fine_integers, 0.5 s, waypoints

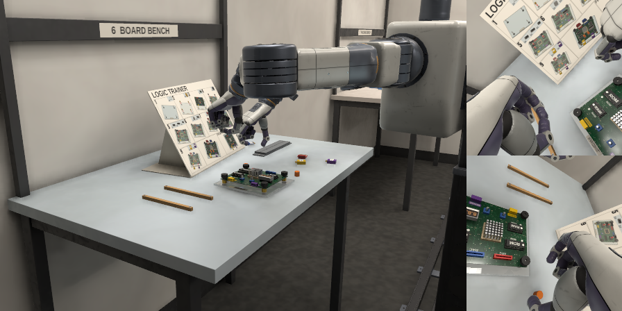R 524 128 89, 1 0 -100, 35 94 0, 33, tips 16 11 118, 16 74 108, 6 44 74, -10 40 66, -21 39 60. L 469 311 161, -1 0 -100, -100 0 1, 0, tips 17 -40 106, 19 -51 108, 7 -44 68, -10 -41 60, -22 -40 54. Base. Camera -324 1189 433, 64 -72 -27, -75 -66 0
52446,12830,8937,5549,30794,34,3340,1617,1070,11804,1638,7448,10760,649,4372,7407,-994,4039,6617,-2093,3922,5987,46939,31076,16102,22199,-22089,-79,0,1733,-3955,10592,1919,-5129,10757,688,-4361,6804,-972,-4145,6013,-2176,-4004,5437,0,0,0

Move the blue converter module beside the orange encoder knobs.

57674,6854,8798,11265,29226,26,2177,1586,1941,10633,1653,7108,10726,648,4385,7353,-1005,4066,6509,-2093,3922,5887,46961,31054,16042,22203,-22090,-90,0,1787,-4139,10504,2000,-4895,10620,685,-4360,6771,-983,-4134,5953,-2133,-4035,5408,0,-2,1
